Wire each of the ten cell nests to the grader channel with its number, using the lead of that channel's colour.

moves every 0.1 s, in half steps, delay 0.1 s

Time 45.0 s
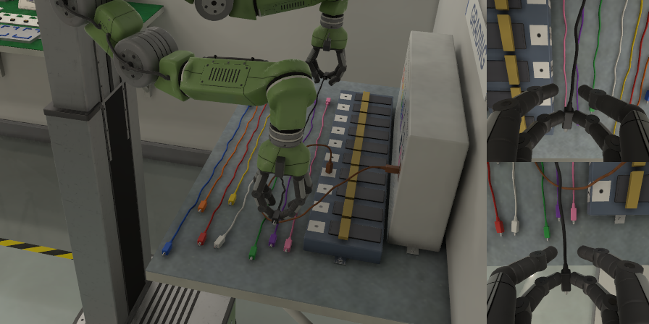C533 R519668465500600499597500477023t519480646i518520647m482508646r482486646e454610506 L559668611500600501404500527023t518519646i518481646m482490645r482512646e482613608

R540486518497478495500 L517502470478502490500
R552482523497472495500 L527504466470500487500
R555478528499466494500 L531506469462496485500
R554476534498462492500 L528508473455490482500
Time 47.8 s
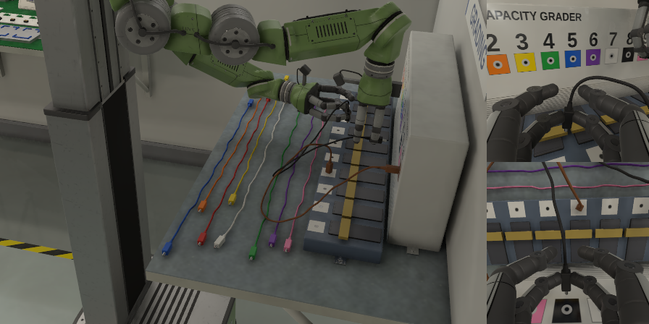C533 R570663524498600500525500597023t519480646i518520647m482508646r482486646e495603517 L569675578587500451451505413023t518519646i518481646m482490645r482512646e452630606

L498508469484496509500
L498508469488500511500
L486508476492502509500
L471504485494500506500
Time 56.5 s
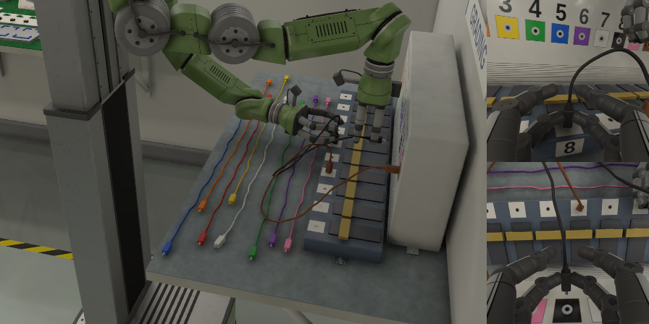C533 R570662524497600500525500597023t519480646i518520647m482508646r482486646e495602517 L561687571588504452452493412023t518519646i518481646m482490645r482512646e450634611

hold
hold
hold
hold
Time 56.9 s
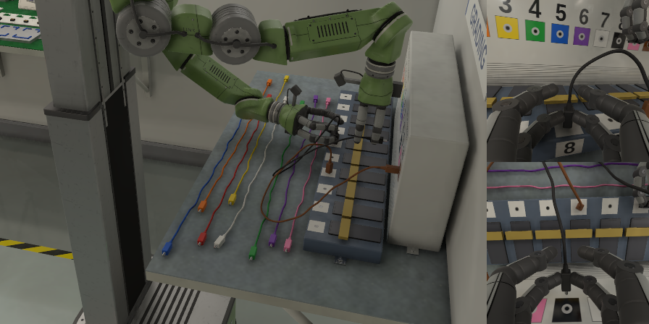C533 R570663524497600500525500597023t519480646i518520647m482508646r482486646e495602517 L561687571588504452452494412023t518519646i518481646m482490645r482512646e449634611

hold
R507500496 Lm500530483r500468482
R519500494 Lm500501500r500499500
R526500492 Lt500501500i500499500m500499500r500501500
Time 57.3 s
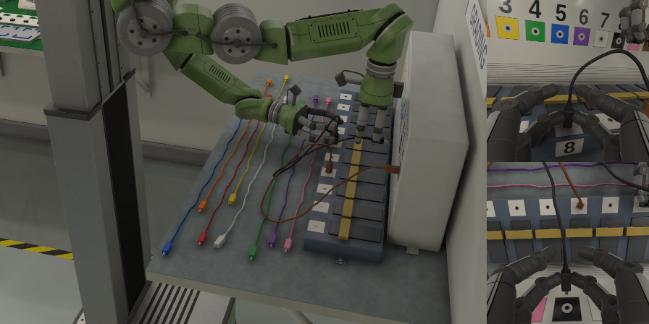C533 R572663524497600500526500597023t519480646i518520647m482508646r482486646e496602516 L561687571588504452452494412023t518519646i518481646m482490645r482512646e449634611

R523502492 Lt500502500i500498500
R519500494 Lt500503500i500497500m500499499r500501499
R515498494 Lt500503500i500497500r500501499
R510498494 Lt500501500i500499500m500499500
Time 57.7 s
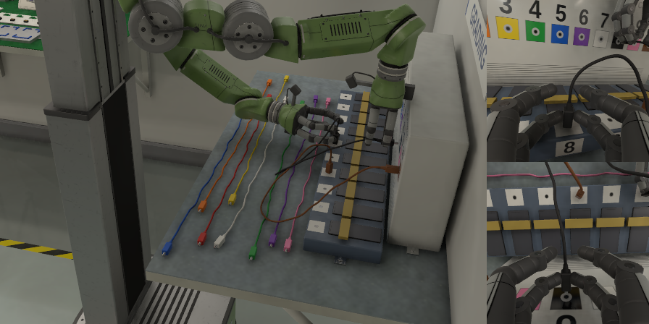C533 R577663523497600500525500597023t519480646i518520647m482508646r482486646e501600516 L561687571588504452452494412027t518522646i518478647m482487645r482515646e449634611

R507498496 Lt500499500
R510498497 Lt500498500
R514498497
R518498495
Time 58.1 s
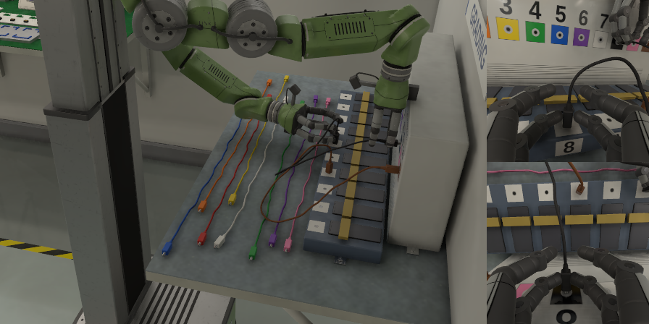C533 R579663522497600500525500597023t519480646i518520647m482508646r482486646e503599516 L561687571588504452452494412027t518521646i518478647m482486645r482515646e449634611

R519496494501500497500
R518496495
R511500496
hold
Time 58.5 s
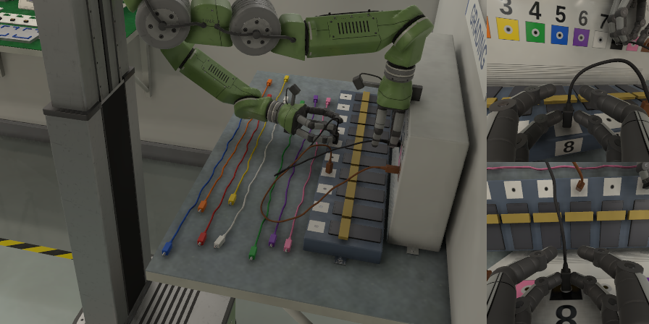C533 R580663522497600501525500597023t519480646i518520647m482508646r482486646e506597516 L561687571588504452452494412027t518521646i518478647m482486645r482515646e449634611

R510500497
R502500499
R494498501
R494498501
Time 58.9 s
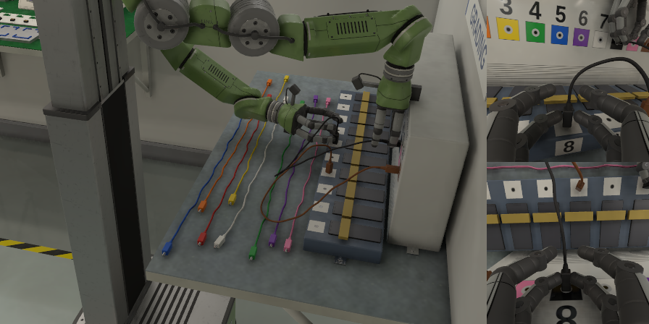C533 R580663522498600501525500597023t519480646i518520647m482508646r482486646e505598516 L561687571588504452452494412027t518521646i518478647m482486645r482515646e449634611

Lt500501500m500495500r500505500
Lm500494500r500506500
Lm500494500
Lm500496501r500503501
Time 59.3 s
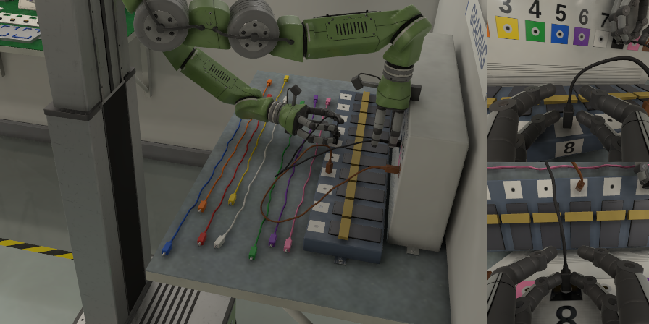C533 R580663522498600501525500597023t519480646i518520647m482508646r482486646e504599516 L561687571588504452452493412028t518522646i518478647m482482645r482520646e449634611

R496498500
Lm500498501
hold
hold
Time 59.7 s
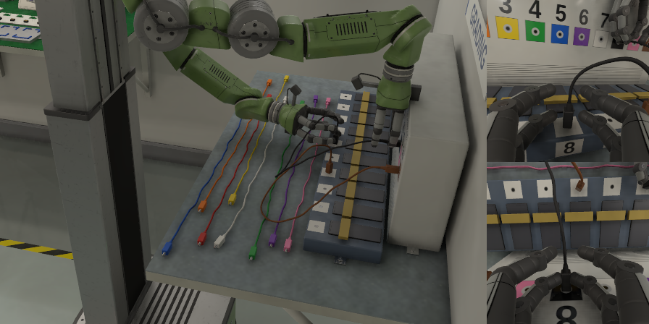C533 R580663522498600501525500597023t519480646i518520647m482508646r482486646e504598516 L561687571588504452452493412028t518522646i518478647m482479646r482522647e449634611

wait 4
Rm500456465r500546467 L495498503
Rm500480490r500521491 L490496506
Rm500500501r500500501 L480490509499500498500
Rt500498500i500502500m500501500r500499500 L472486516
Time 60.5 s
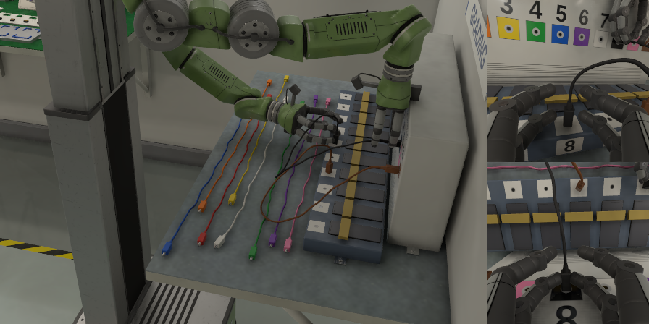C533 R580663522498600501525500597023t519480646i518520647m482508646r482486646e503598516 L560687571588504452452493412028t518522646i518478647m482478647r482522647e448633611

R494494501t500497500i500503500m500501499r500499499 L475484528502500492500
R491486500t500497500i500503500m500501499r500499499 L487482537505502485500
R487476498499504498500t500497500i500503500m500502499r500498499 L508482546512508481500
R482470492501510497500t500499500i500501500 L528482553516514479500
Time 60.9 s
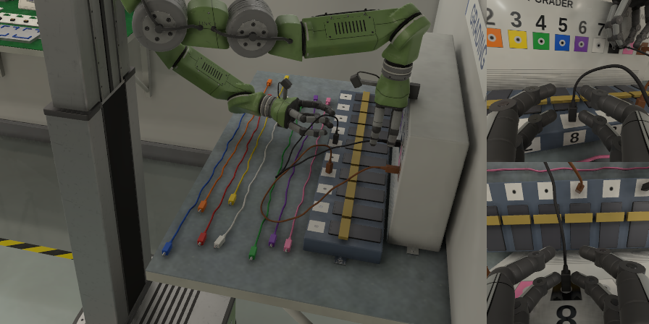C533 R579662522498600501525500597029t519478646i518522647m482511646r482483647e503598516 L556684577587500451451498413028t518522646i518478647m482478647r482522647e444632608

R470474483501520497500t500501500i500499500m500506500r500496500 L544484560522522483500
R462480473501530497500m500510501 L550484564528528489500
R452490465502540499500 L552482567534532495500
R447498459503546501500r500498500 L552480567538536499500
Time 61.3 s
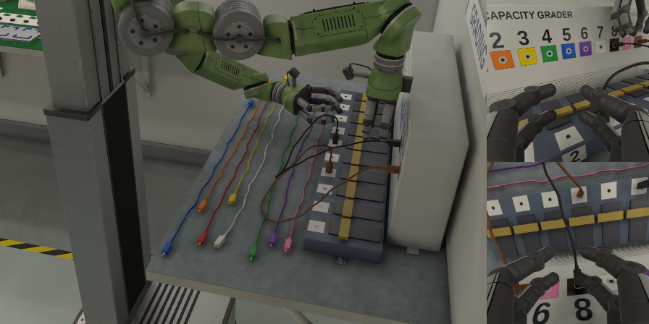C533 R573657519501600501539499592029t519477646i518522647m482516646r482480646e496599514 L564680589579498439440518422028t518522646i518478647m482478647r482522647e458635603

R447502459501546502500 L550478564542538501500
R451500459501544502500 L547476558544538505500
R455500461501544502500 L539472552546536508500
R453502462501542502500 L527466544548532507500
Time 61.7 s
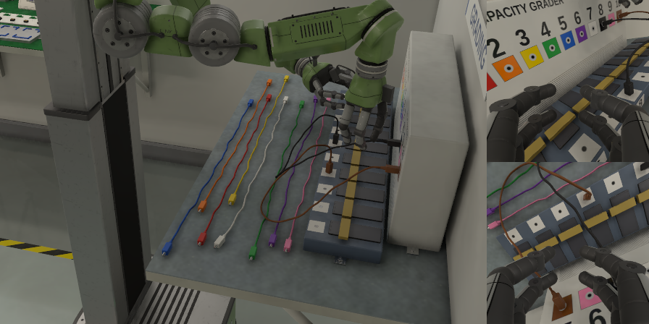C533 R563656510501600502567497574028t519478646i518522647m482521647r482478646e485601510 L574677602560520422422536449028t518522646i518478647m482478647r482522647e477634613

R454502464500540500500 L512458537550528506500
R456500463498538501500 L501452530550526504500
R456500463499538503500e468512493 L490444527554522502500
R456500463501540502500e469520494 L483442523554518502500
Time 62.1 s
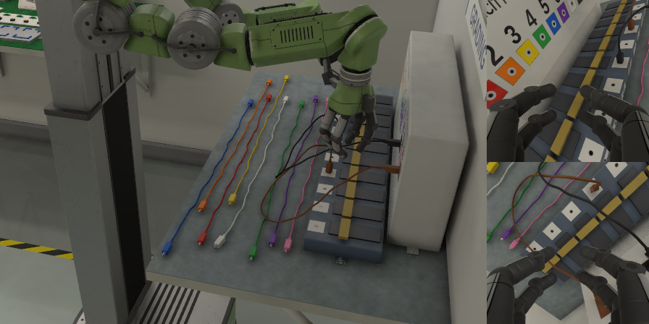C533 R554657502502600502586498550028t519478646i518522647m482522647r482478646e476602508 L577670611541551424412545482028t518522646i518478647m482478647r482522647e486629618

R454502464500542500500e467516494 L483448523554516506500e500486496
R452502460499544503500e468514495 L486456531554512511500
R452502460498546504500e470514496 L490468540555508515500
R457500460498548504500e473514497 L496480546553506520500
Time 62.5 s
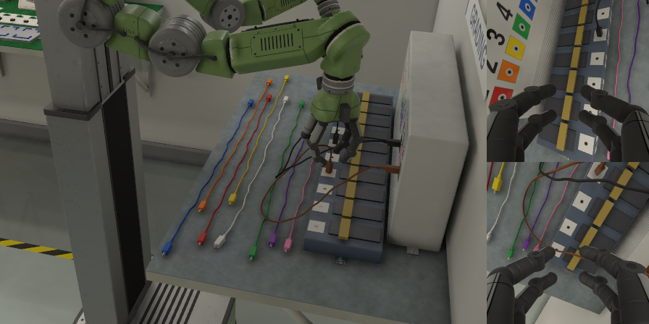C533 R544657494501600502598498521028t519478646i518522647m482522647r482478646e468605507 L574660618530579447410542511028t518522646i518478647m482478647r482522647e487625617

R459502461499546503500 L498490549552502526500
R464500465498542501500 L500496553548500528500
R474498474498532501500e486508499 L499498547543498526500
R480498481498524501500e495514499 L498498538535496521500e535480496
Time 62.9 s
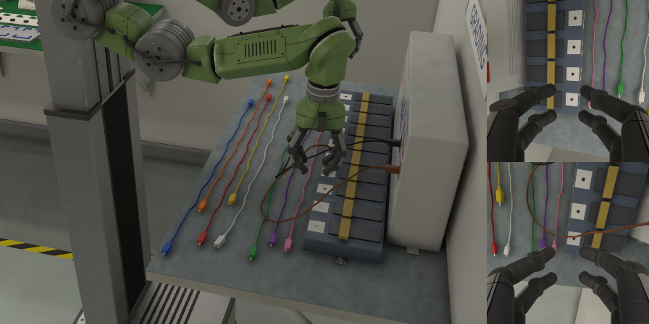C533 R536657486500600500599500487028t519478646i518522647m482522647r482478646e462607506 L573658630513597480405518524028t518522646i518478647m482478647r482522647e495620617

Re499508498 L499498526525498516500
R494500497498504501500 L499498514515500510500
R497500499 L498500504507500505500
L498498501
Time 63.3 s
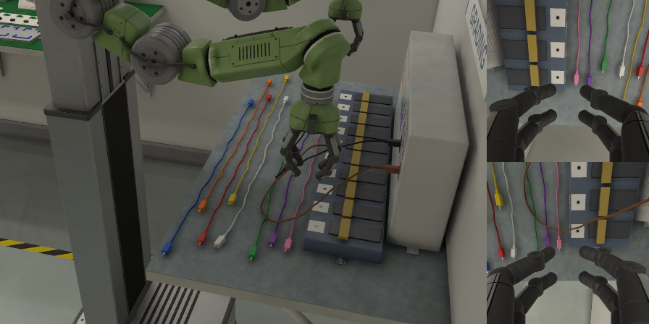C533 R534657483500600499597500476028t519478646i518522647m482522647r482478646e461609506 L572658637501600499403501525028t518522646i518478647m482478647r482522647e501616617

R497498499
hold
hold
B492500500
B481500500
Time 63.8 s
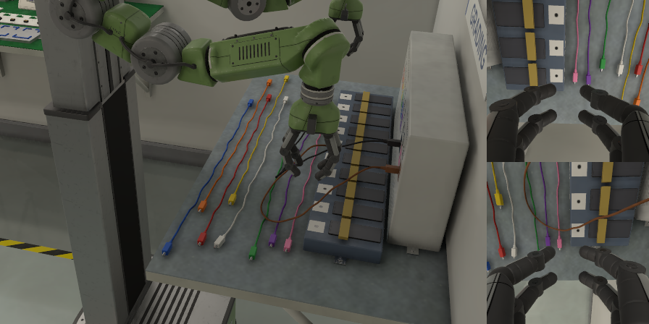C533 R534657483500600499597500476028t519478646i518522647m482522647r482478646e461609506 L573658637500600500403500524028t518522646i518478647m482478647r482522647e501616617

B476500500
B483499500
hold
hold
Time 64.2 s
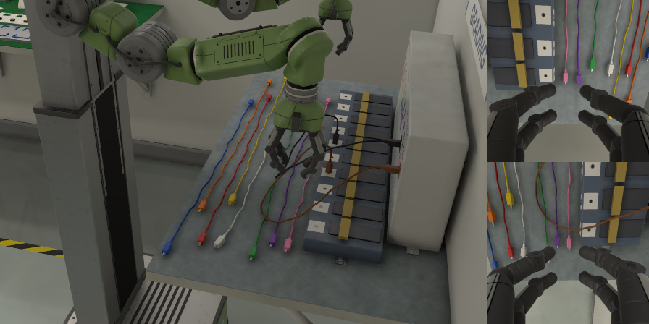C533 R525657485500600499597500476028t519478646i518522647m482522647r482478646e453609508 L564657639501600500403501524028t518522646i518478647m482478647r482522647e493616618

hold
hold
hold
hold
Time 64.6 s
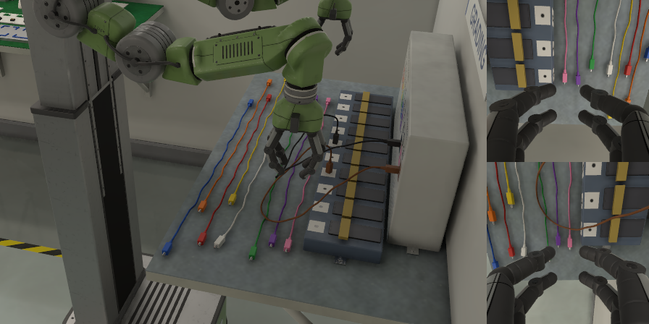C533 R527658484499600499597501476028t519478646i518522647m482522647r482478646e454609508 L566658639500600500403500524028t518522646i518478647m482478647r482522647e494616618

hold
hold
hold
R503504498 L503502498
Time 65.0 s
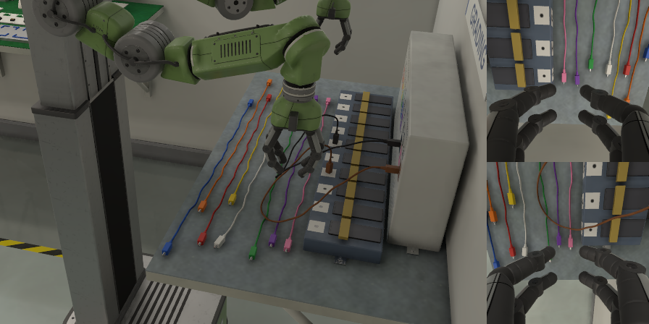C533 R525657485500600499597500476028t519478646i518522647m482522647r482478646e453609508 L564657639501600500403501524028t518522646i518478647m482478647r482522647e493616618

R502512499 L502512499
R496522500 L496522500
R488538502 L488536502
R481554504 L481552504
